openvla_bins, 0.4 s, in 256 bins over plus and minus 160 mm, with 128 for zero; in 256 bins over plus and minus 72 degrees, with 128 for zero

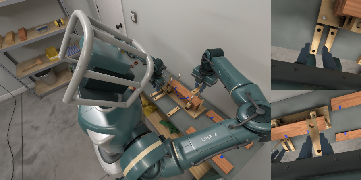R 348 -8 684, 10 64 76, 54 61 -59, 21. L 147 -13 889, 11 64 76, 53 61 -59, 32. Base. Camera 750, -11 -64 -76

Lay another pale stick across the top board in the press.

129 129 130 128 128 128 0 128 128 128 128 128 128 74 128 128 128
